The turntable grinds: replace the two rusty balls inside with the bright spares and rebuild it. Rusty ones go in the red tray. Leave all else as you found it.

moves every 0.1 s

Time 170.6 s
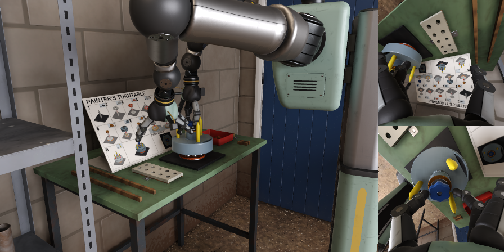C514 R502564542500600500463500593048t500466645i523602629m500532646r477599632e552450581 L474562487483584551408505462124t500572645i523398629m500430646r477398629e489481379

R502501500t500505500m500495500
R502501500t500501500m500495500
R501501501500501500500t500499500m500495500
R501501501500504500500m500495500
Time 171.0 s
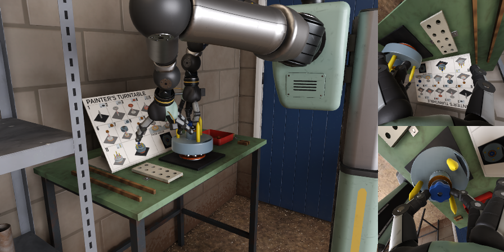C514 R502565542500600500464500593038t500469645i523602629m500525646r477599632e551451581 L474562487483584551408505462124t500572645i523398629m500430646r477398629e489481379

R502500501500511500500t500501500m500500501
R502500500500521500500t500511498i500498502m500487496r500502498
R502500500500537501500t500521494i500494505m500472489r500499501
R502499500500550501500t500528490i500494505m500462481r500496503
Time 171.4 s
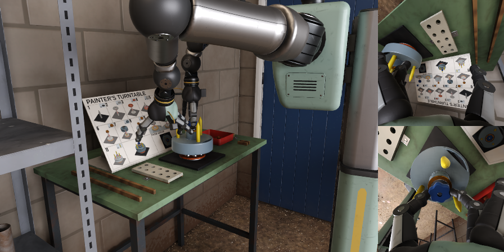C514 R502565542500600500497500600035t500471645i523600631m500523646r477598633e551453583 L474562487483584551408505462124t500572645i523398629m500430646r477398629e489481379

R501499500500555500500i500494505m500463481r500495504
R501499501500556500500t500528490i500494505m500462481r500494504e499511506
R501499501500557501500i500493505r500494504
R501499501500557501500t500527490i500493505r500495504
